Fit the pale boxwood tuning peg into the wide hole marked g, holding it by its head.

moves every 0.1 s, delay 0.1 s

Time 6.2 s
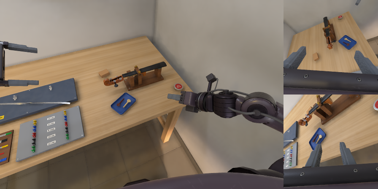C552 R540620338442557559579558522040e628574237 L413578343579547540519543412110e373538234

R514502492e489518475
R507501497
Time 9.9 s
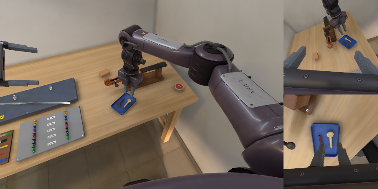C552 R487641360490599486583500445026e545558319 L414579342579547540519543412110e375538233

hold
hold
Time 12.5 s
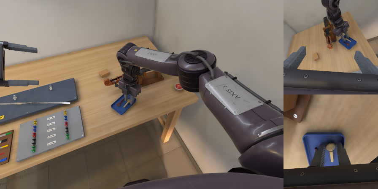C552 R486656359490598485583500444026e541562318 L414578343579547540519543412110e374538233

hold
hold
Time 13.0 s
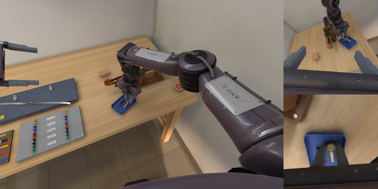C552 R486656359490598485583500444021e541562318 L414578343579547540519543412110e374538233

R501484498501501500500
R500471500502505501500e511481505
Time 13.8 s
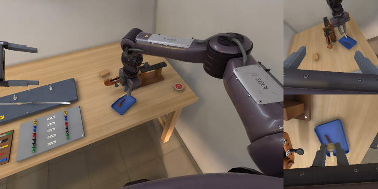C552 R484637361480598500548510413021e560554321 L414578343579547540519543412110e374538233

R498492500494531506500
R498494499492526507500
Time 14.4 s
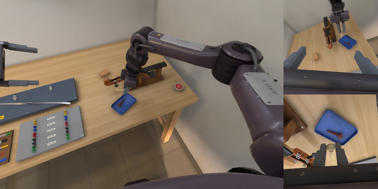C552 R483634361468595500496499400021e566559319 L414579343579547540519543412110e374538233

hold
R500499499
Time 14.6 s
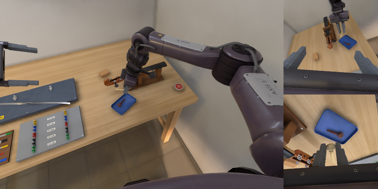C552 R483634361468595500494497400021e566559319 L414579343579547540519543412110e374538233

hold
R502500499500501500500
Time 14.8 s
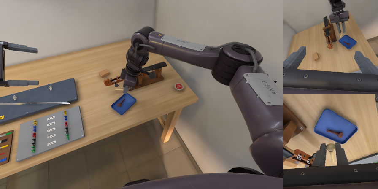C552 R482634361468595500494498400021e566559320 L414579343579547540519543412110e374538233

R502502500500505500500
R501504500499511499500
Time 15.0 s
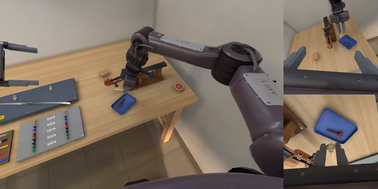C552 R483634361468595500492498400021e566559319 L414579343579547540519543412110e374538233

R501504501497520497500
R501504502497527496500
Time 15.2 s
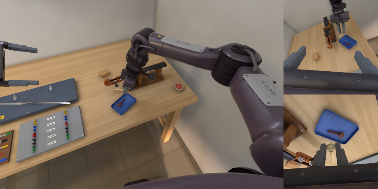C552 R482635361469595502481496402021e565561319 L414579343579547540519543412110e374538233

R501504503497530496500
R501503503497531497500e489503500
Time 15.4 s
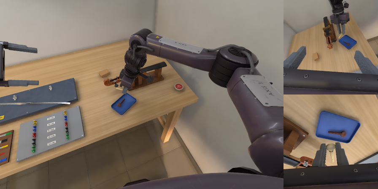C552 R483637362473596506460495409021e563562319 L414579343579547540519543412110e374538233

R501502504498532498500
R502502504499532498500
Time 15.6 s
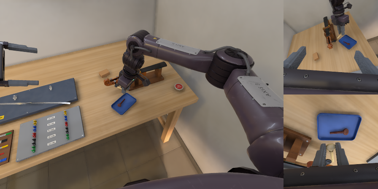C552 R482637363477597510439494421021e562562319 L414579343579547540519543412110e374538233

R501502505499531499500
R500502506500529499500
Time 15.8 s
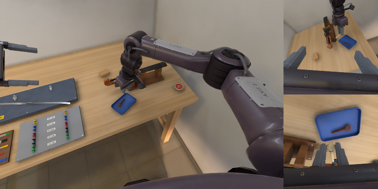C552 R482638365481597514421494438021e559564319 L414579343579547540519543412110e374538233

R498502509500522500500
R496502512501514500500
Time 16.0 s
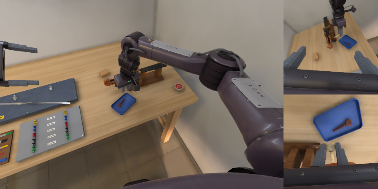C552 R482638366485597518410494456021e556564319 L414579343579547540519543412110e374538233

R496501511
R498499507
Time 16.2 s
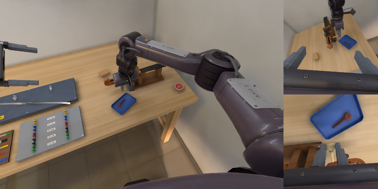C552 R481639369487597519407495464021e553564319 L414579343579547540519543412110e374538233

R500499503
R501499500500500501500
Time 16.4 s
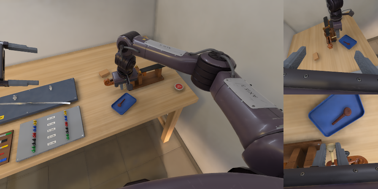C552 R480639371487597519407495464021e552564319 L414579343579547540519543412110e374538233

hold
hold
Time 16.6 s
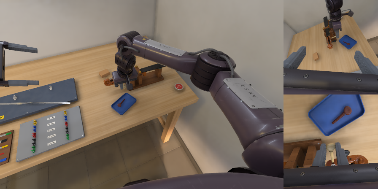C552 R480639371486597519407494464021e553564319 L414579343579547540519543412110e374538233

hold
hold
R501499499
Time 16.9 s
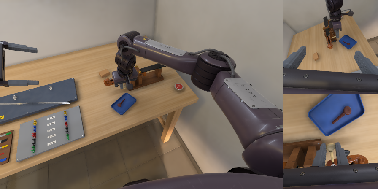C552 R480639371486597519407494464021e553564319 L414579343579547540519543412110e374538233

R500498499
hold
R501499499
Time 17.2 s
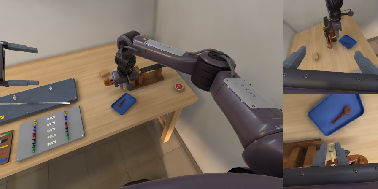C552 R480639371486597519407494464021e552564319 L414579343579547540519543412110e374538233

hold
hold
R501500500500501499500
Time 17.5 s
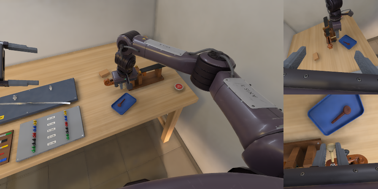C552 R480639371486597519407494464021e552564319 L414579343579547540519543412110e374538233

R501500502
R500499503
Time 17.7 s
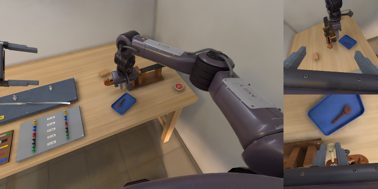C552 R480639372488597519407495464021e551564319 L414579343579547540519543412110e374538233

R500499503
R500499502
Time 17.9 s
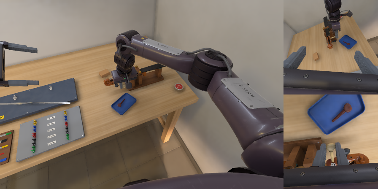C552 R480639373488597519407495464021e550563319 L414579343579547540519543412110e374538233

R500499502
hold
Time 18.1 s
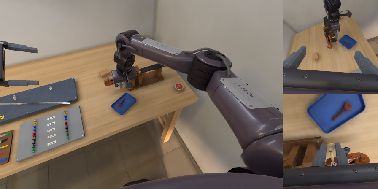C552 R479639373488597519407495464021e549563319 L414579343579547540519543412110e374538233

hold
hold
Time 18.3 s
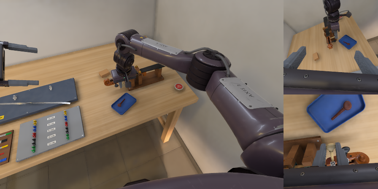C552 R479639373488597519407495464021e549563319 L414579343579547540519543412110e374538233

hold
R500499502
R499499506
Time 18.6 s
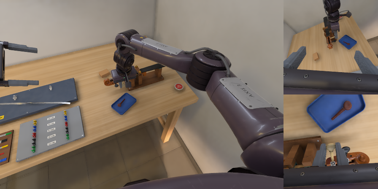C552 R479639374488597519407495464021e548563319 L414578343579547540519543412110e374538233

R498499507
R498499507
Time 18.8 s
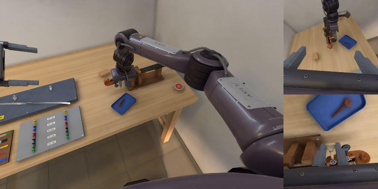C552 R478639376488597519407495464021e546562318 L414579343579547540519543412110e374538233

R498499506
R499498505
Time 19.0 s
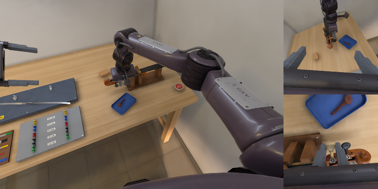C552 R478639377488598518407495464021e543562318 L414578343579547540519543412110e374538233

R499499506
R498499506
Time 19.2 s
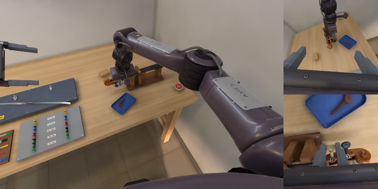C552 R478639378488598518407495464021e542562319 L414578343579547540519543412110e374538234

R498499506
R499499506
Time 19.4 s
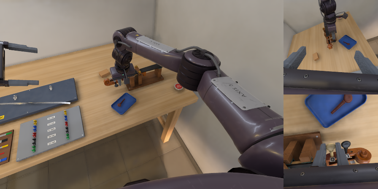C552 R477639378488598518407495464021e540562318 L414578343579547540519543412110e374538234

hold
hold
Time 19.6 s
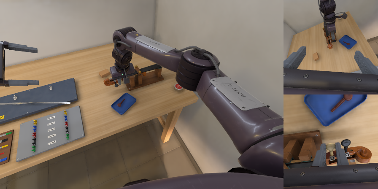C552 R477639379488598518407495464021e540561318 L414579343579547540519543412110e374538234

R500499502
hold
R500499502
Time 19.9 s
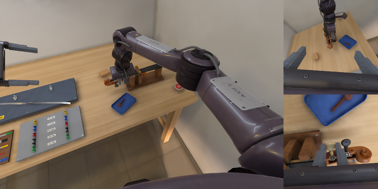C552 R477639379488598518407495464021e540561318 L414578343579547540519543412110e374538234

R500499503
R499499504
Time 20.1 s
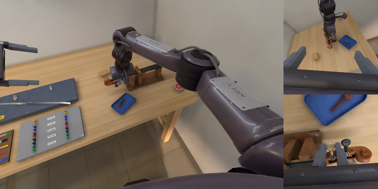C552 R477639379488598518407495464021e540561318 L414578343579547540519543412110e374538234

R499499505
hold
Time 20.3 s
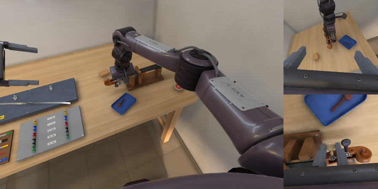C552 R477639379488598518407495464021e539561318 L414578343579547540519543412110e374538234

R500499503
R501499500
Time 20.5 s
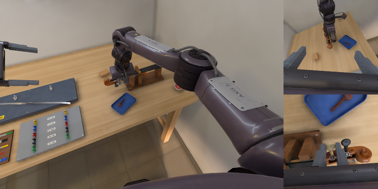C552 R477639379488598518407495464021e539561318 L414578343579547540519543412110e374538234

R502499498
R502499497
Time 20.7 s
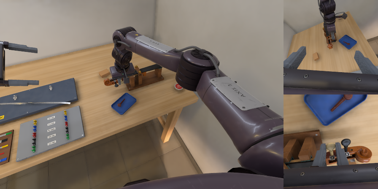C552 R477639379488597519407495464021e541562318 L414579343579547540519543412110e374538233

hold
hold
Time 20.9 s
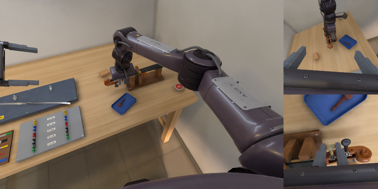C552 R477639378488597519407495464021e542562318 L414579343579547540519543412110e374538233

R502499498
R501499499499500500510
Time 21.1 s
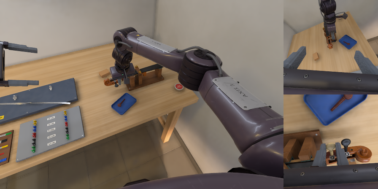C552 R477639379487597519407495464021e542562318 L414579342579547540519543412110e374538233

R501499499499500500504 L501499499
hold
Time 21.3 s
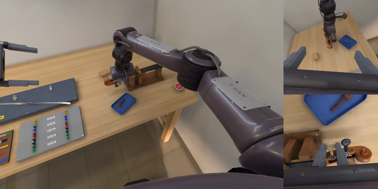C552 R477639379488598518407495464021e541562318 L414578343579547540519543412110e374538233

hold
hold
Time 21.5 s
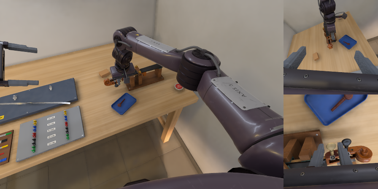C552 R477639379488598518407495464030e541562318 L414579343579547540519543412110e374538233

R501499498
R502498498
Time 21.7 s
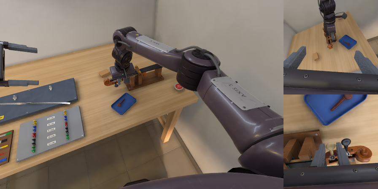C552 R477639379488598518407495464025e541562318 L414579343579547540519543412110e374538233

R503493497
R504486495
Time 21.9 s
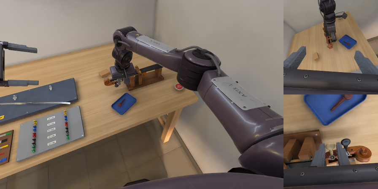C552 R477638379488598518407495464025e542561318 L414579343579547540519543412110e374538233

R507475488502500501500e519490505
R509466482504500502535e529485507
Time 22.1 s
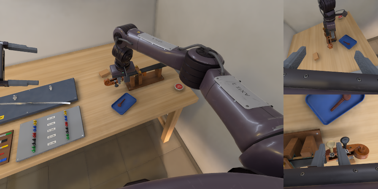C552 R478633376487597520407495464025e547559319 L414579343579547540519543412110e374538233

R511465477504500502500e532479505
R511469474503500502500e530474503
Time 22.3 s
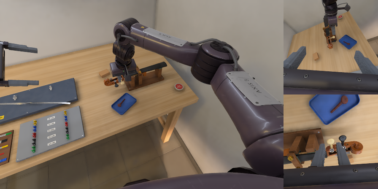C552 R480625372485596523407495464029e555555320 L414579343579547540519543412110e374538233

R509479478502500502500e519476501
R507488485e510484500
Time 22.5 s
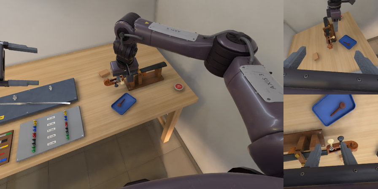C552 R482620367484595525407494464057e560549321 L414578343579547540519543412110e374538233

R504495493e501491500
Re498496500
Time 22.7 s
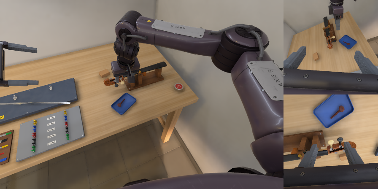C552 R483619366484595525407494464060e562547321 L413578343579547540519543412110e374538233

hold
hold
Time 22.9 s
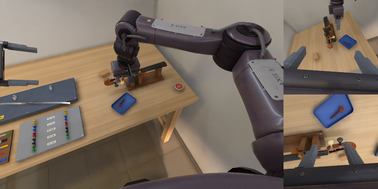C552 R483619365484595525407494464060e562546320 L414579343579547540519543412110e374538233

hold
hold
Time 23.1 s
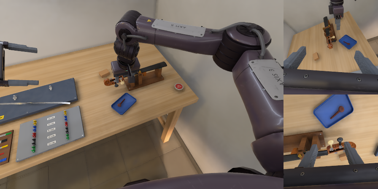C552 R483619365484596525407494464060e562546320 L414579343579547540519543412110e374538233

hold
hold
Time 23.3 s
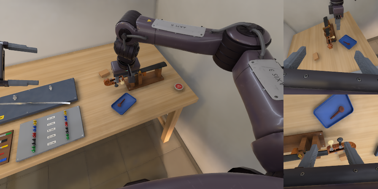C552 R483619365484596525407494464060e562546320 L414579343579547540519543412110e374538233

hold
hold
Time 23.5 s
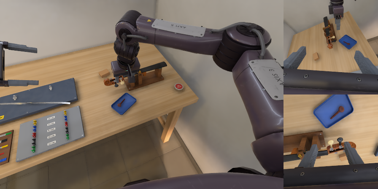C552 R483619365484596525407494464060e562546320 L414579343579547540519543412110e374538233

hold
hold
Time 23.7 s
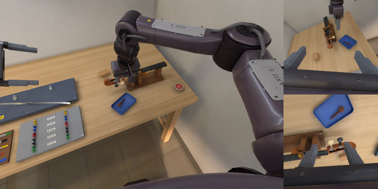C552 R483619365484596525407494464060e562546320 L414579343579547540519543412110e374538233

done
